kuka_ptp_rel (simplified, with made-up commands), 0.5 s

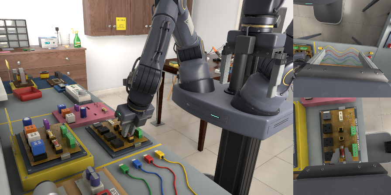R joints -36 66 -13 77 -30 65 -41, 502 -40 46, 0 -42 -91, -100 2 -1, 17. L joints -22 2 -17 109 -21 72 12, 361 256 265, 0 0 -100, 0 100 0, 110. Torso joints 516. Base. Camera 855 522 414, -57 -75 -35, -80 60 3

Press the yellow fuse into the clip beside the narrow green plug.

R: PTP_REL {A1 -0.17, A2 -2.69, A3 -0.06, A4 1.26, A5 -0.07, A6 1.24, A7 -0.87}
R: GRIP(23.5)
